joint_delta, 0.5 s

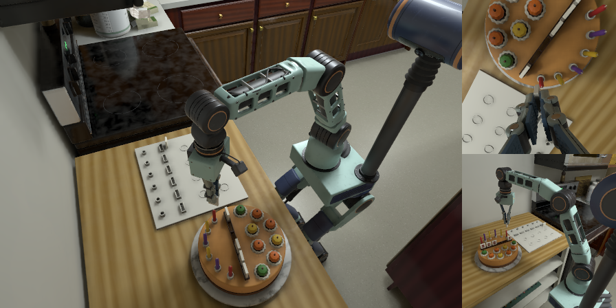R joints -21 24 -7 63 3 93 59, 532 149 1092, 0 0 -100, 70 71 0, 6. Torso joints 229. Base. Camera 673 581 1759, -27 -61 -75, -92 39 1

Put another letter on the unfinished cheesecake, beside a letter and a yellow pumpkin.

R381496450556520451999498 B500500500
